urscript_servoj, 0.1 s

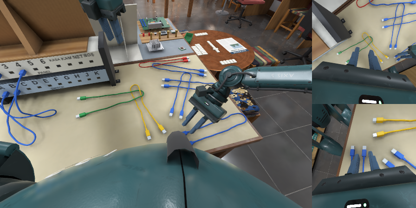R joints 94 38 -119 102 -47 57 87, 349 -75 38, -44 47 -76, 73 69 0, 27. L joints 121 42 -107 94 -72 84 -154, 507 199 262, 17 -7 -98, -38 -93 0, 28. Torso joints 346. Base. Head 8 52. Camera 104 10 466, 61 9 -79, 14 -99 0
servoj([1.6438, 0.6588, -2.0697, 1.7826, -0.8118, 1.0006, 1.5251]) # right
rq_move(193) # right
servoj([2.1150, 0.7414, -1.8657, 1.6330, -1.2533, 1.4694, -2.6829]) # left
rq_move(189) # left
set_torso([0.346])
set_base([0.000, 0.000, 0.0000])
set_head([0.1404, 0.9084])

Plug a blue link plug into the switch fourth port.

servoj([1.5649, 0.6494, -2.0515, 1.7320, -0.7778, 0.9994, 1.4562]) # right
set_base([0.000, 0.000, 0.0001])
